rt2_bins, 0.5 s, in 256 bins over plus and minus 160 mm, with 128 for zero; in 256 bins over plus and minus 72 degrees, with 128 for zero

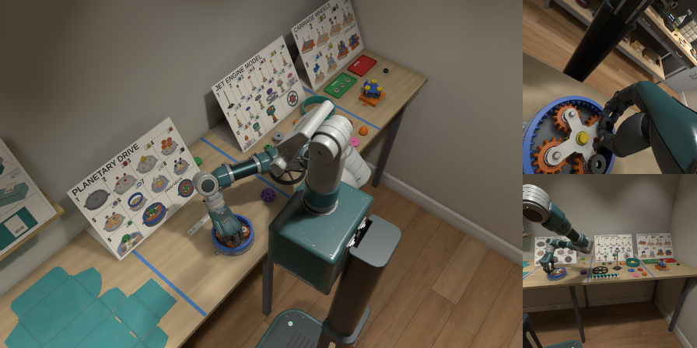R 342 -29 67, -1 3 -100, -96 28 2, 17, tips 16 31 123, 24 63 125, 6 63 124, -10 42 56, -22 42 51. Base. Camera -150 525 1351, 34 -51 -79, -83 -56 0

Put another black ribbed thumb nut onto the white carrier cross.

0 129 127 126 128 128 128 248 128 128 128 128 128 128 128 127 128 128 129 127 128 128 128 128 128 128
